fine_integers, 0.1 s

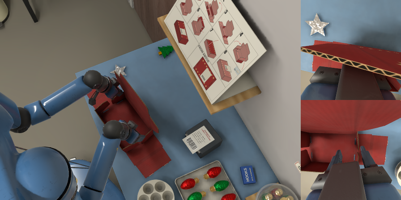R 421 -92 99, 40 0 -91, 5 -100 2, 60. L 504 106 80, 38 -11 -92, -18 -98 5, 0. Base. Camera 148 -522 1479, 28 32 -90, 71 -70 -3
42059,-9175,9920,30627,756,6477,6014,50378,10572,8024,29855,-2491,6119,0,0,0,0

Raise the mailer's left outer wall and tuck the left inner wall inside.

41429,-10584,8672,30069,-2060,7517,5514,50038,10739,6570,29957,-2508,5766,0,-3,2,4
